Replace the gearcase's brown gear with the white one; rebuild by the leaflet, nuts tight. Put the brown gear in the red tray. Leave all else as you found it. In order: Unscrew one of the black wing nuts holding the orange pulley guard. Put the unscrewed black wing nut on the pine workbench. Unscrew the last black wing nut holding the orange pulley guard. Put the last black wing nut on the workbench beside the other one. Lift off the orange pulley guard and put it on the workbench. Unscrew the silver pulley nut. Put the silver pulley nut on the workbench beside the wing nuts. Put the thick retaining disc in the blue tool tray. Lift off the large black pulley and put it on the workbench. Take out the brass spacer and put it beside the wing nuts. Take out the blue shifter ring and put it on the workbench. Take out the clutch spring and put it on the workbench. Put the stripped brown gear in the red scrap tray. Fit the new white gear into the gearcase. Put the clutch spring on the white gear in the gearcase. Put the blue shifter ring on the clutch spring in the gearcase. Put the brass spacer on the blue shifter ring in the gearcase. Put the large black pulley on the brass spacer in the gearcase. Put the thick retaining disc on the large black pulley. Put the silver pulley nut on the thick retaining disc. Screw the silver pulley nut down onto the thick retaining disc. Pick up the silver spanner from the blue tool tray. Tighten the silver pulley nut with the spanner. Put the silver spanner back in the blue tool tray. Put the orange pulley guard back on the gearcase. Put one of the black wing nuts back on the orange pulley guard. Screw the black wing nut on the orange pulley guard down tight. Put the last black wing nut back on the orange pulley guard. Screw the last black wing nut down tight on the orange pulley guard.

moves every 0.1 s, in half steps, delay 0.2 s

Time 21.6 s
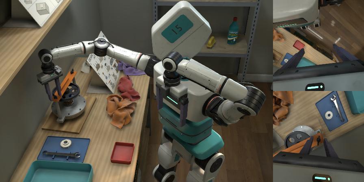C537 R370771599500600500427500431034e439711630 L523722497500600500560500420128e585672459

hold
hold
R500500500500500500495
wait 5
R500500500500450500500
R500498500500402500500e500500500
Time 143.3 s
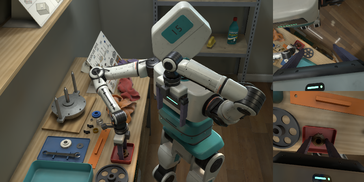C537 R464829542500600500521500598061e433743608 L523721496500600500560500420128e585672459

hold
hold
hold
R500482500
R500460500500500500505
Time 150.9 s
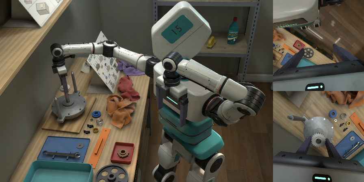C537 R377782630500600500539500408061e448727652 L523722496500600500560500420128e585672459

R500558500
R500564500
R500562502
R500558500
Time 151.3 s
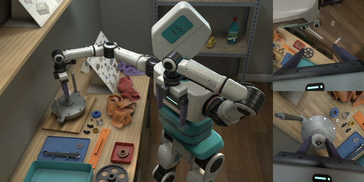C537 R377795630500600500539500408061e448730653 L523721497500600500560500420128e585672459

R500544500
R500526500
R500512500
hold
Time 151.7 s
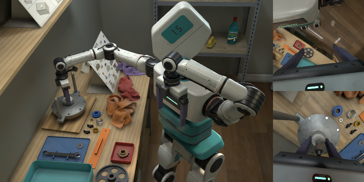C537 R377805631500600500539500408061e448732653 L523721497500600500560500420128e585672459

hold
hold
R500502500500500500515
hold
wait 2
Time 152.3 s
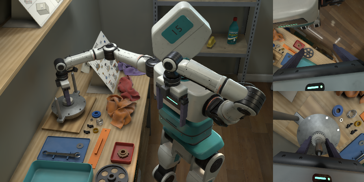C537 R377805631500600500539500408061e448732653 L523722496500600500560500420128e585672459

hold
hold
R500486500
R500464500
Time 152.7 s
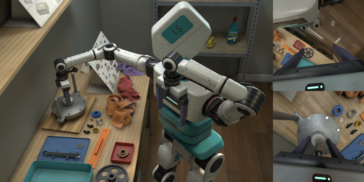C537 R377805631500600500539500408076e448732653 L523721496500600500560500420128e585672459

R506444502500502500480
R516432508
R534444513500506500500
R554472521500514498500
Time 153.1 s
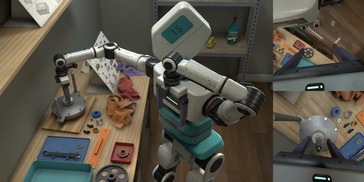C537 R378794631500600500539500408076e450730655 L523722496500600500560500420128e585672459

R572502525500518498500
R586526520500522498500
R594538508500526498500
R598544492498530498500
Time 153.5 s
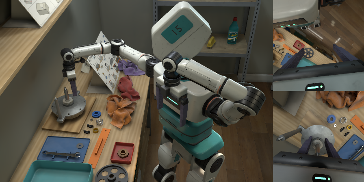C537 R393793636499600501526501403056e462731667 L523721497500600500560500420128e585672459

R593546472498532498500e557510535 Le500500498
R585544452498532498500
R573544435500530498500
R560544421500528498500
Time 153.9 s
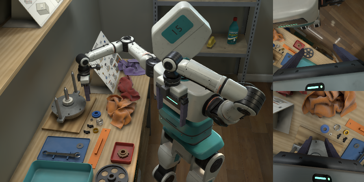C537 R413802630499600500503500400056e474733675 L523721497500600500560500420128e585672459

R544546417498524498500
R533554423498520498500
R521552438498514498500
R513542454498510500500
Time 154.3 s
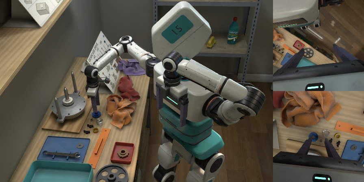C537 R424813613500600501484501401056e469732672 L523722496500600500560500420128e585672459

R507526472498506500500
R504510488
hold
hold
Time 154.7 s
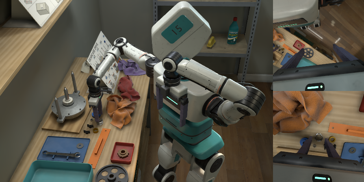C537 R426819607500600500479500402056e464732668 L523722496500600500560500420128e585672459

hold
hold
R500514500
R500530500
R500538500
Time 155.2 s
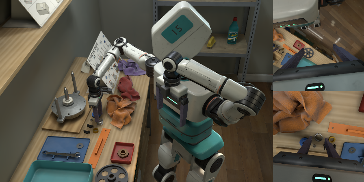C537 R425819607500600500479500402056e464732668 L523721496500600500560500420128e585672459

R500538500
R500530500
R500522500
R500512500
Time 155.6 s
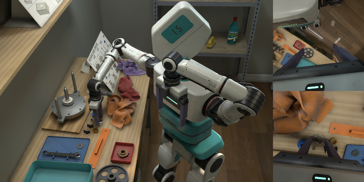C537 R426827606500600500479500402056e462733667 L523722496500600500560500420128e585672459

hold
R500500500
R500498500500500500480
hold
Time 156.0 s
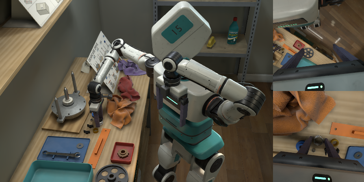C537 R425829607500600500479500402056e461733666 L523721496500600500560500420128e585672459

R500500500
hold
hold
hold
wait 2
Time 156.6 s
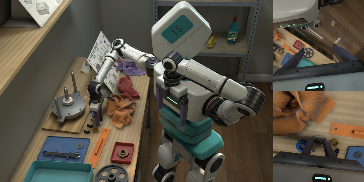C537 R425829607500600500479500402040e461733666 L523722496500600500560500420128e585672459

R498480500
R494458502
R480440510
R462432519
R450428523
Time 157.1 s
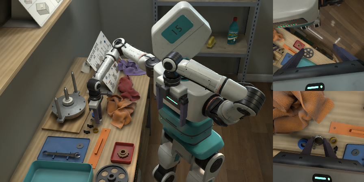C537 R423821608500600500479500402040e463732668 L523722496500600500560500420128e585672459

R446424525
R443424529
R441426529
R441426529
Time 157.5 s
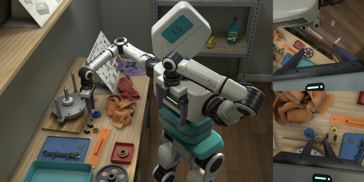C537 R412805613500600499479499402040e463731668 L523722496500600500560500420128e585672459

R441426529
R441426529
R441428527
R443432527502500502500
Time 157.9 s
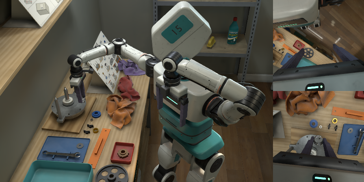C537 R399788620501600499479499402040e459731664 L523722497500600500560500420128e585672459

R443440527e469484467
R439458531e469480463
R433478533e467482461
R443490527
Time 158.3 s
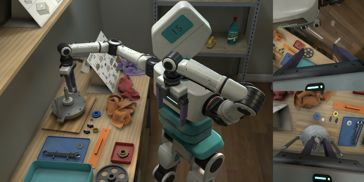C537 R386775626501600499479499402040e451727657 L523722497500600500560500420128e585672459

R460496521
R480498512
R494500504
hold
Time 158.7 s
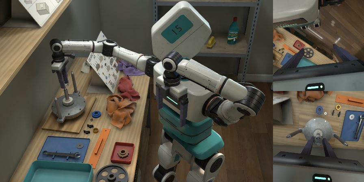C537 R377774631500600500479500402040e447725651 L523721496500600500560500420128e585672459

hold
hold
R498522500
R498540500
R498542500
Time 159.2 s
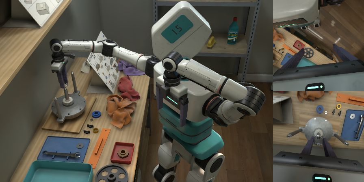C537 R377774631500600500479500402040e447726651 L523721496500600500560500420128e585672459

R500534500
R500536500
R500544500
R500554500
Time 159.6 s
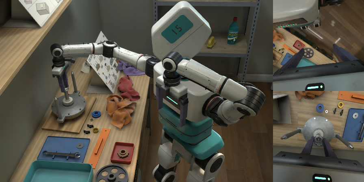C537 R377783631500600500479500402040e448728652 L523722497500600500560500420128e585672459

R500560500
R500552500
R500540502
R500530502
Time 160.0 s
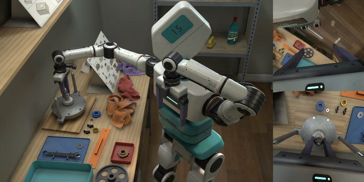C537 R377795631500600500479500402040e448731653 L523722497500600500560500420128e585672459

R500522500
R500512500
hold
hold
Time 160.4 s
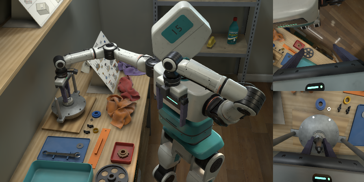C537 R377801631500600500479500402040e448732653 L523721497500600500560500420128e585672459

hold
R500500500
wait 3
R498502500500500500516
hold
hold
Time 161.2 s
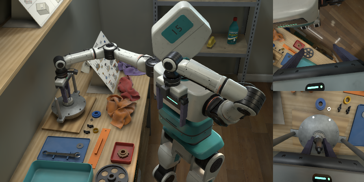C537 R377801631500600500479500402040e448732653 L523721496500600500560500420128e585672459

hold
R500500500
hold
R500490500
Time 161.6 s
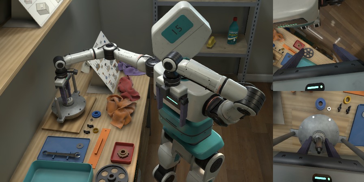C537 R376801631500600500479500402056e448732653 L523722497500600500560500420128e585672459

R500470500
R504450498500498500516
R514436498500496500500
R530440497500490500500
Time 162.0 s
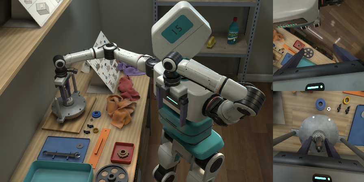C537 R377797631500600500479500402056e449731654 L523721497500600500560500420128e585672459

R552462493500482500500
R568494493500476498500
R574528491500474498500
R580554488500472498500
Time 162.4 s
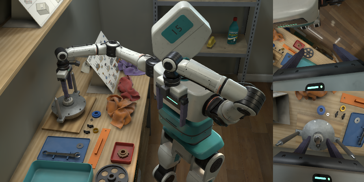C537 R385786630499600500490500401072e455730661 L523722496500600500560500420128e585672459

R584564490500470498500
R586564490500470498500
R586566488498470498500
R576566491498472498500
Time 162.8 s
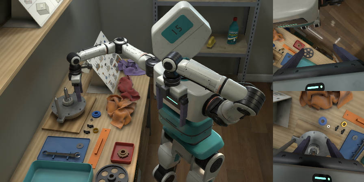C537 R403798628499600501512501401072e467731670 L523721497500600500560500420128e585672459

R556566493498480498500e526502517
R536562495500488498500e510506508
R516554498500494500500
R504540500
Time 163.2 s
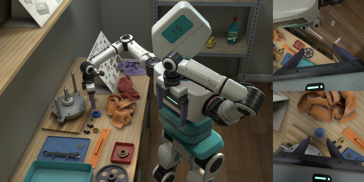C537 R417812626500600500529500404072e473731674 L523722496500600500560500420128e585673459

R502520500
R500504500
hold
hold
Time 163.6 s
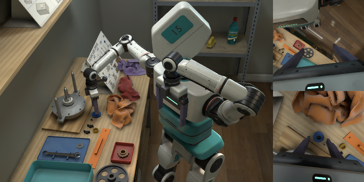C537 R419819625500600500531500405072e472731674 L523721497500600500560500420128e585673459

hold
R500514500
R500530500
R500538500
R500538500
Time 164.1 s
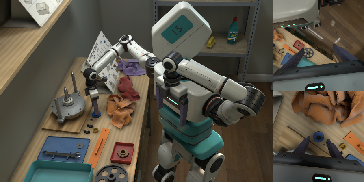C537 R418821625500600500531500405072e471731673 L523721496500600500560500420128e585673459

R500532500
R500522500
R500510500
hold
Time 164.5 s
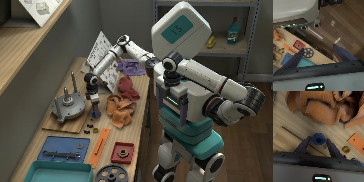C537 R418829625500600500531500405072e469731672 L523721497500600500560500420128e585673459

R500500500
R500500500500500500476
hold
hold
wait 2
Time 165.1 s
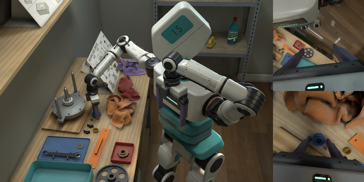C537 R418830625500600500531500405068e469731672 L523721496500600500560500420128e585673459

hold
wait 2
R500478500
R500456500
R500442500
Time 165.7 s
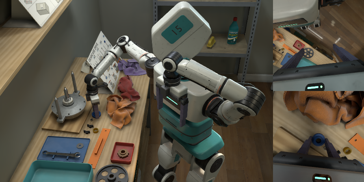C537 R418829625500600500531500405057e470731672 L523722497500600500560500420128e585673459

R500436500
R498432500500500498500
R492432500
R474430503
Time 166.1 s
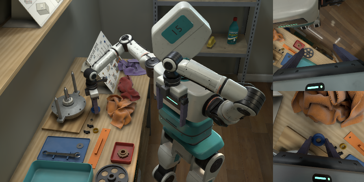C537 R418816625499600500531500405057e473730674 L523721497500600500560500420128e585673459

R452426505
R440424507
R436422507
R436420509
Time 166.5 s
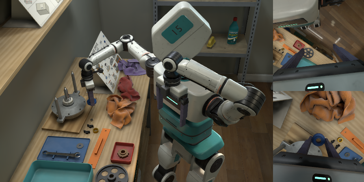C537 R411800626500600500531500405057e469730672 L523722497500600500560500420128e585673459

R436420509
R438428507
R438440507e453490457
R428462509e453486451
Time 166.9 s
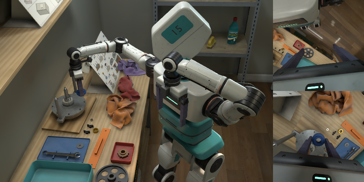C537 R397782628501600499531499405057e459730664 L523721497500600500560500420128e585673459

R420480510e453486445
R432492509e461488451
R452496507
R474498505
